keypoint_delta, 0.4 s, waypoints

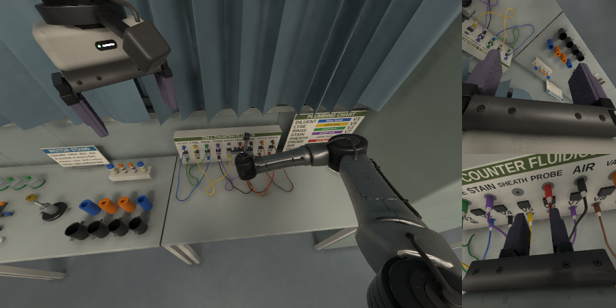R 41 537 508, -9 43 90, 100 0 10, 29. L -144 127 207, 0 100 0, -76 0 -65, 94. Base. Camera 725, 0 74 67, 100 0 0

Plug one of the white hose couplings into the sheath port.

R649506493502494503502494503 L500500500 B500500500
